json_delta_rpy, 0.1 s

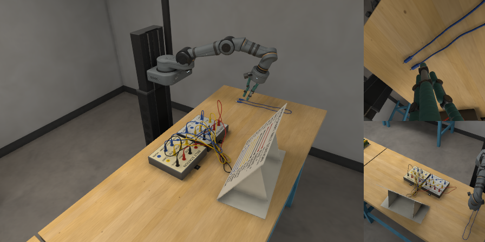R 611 117 64, -34 -2 -94, 93 14 -34, 24. Base. Camera 1163 -1201 832, -53 64 -56, 79 61 -5

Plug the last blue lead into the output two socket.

{"arm": {"position": {"x": 2.5, "y": 3.3, "z": -2.3}, "rotation": {"roll": -0.5, "pitch": 0.3, "yaw": 0.1}}}
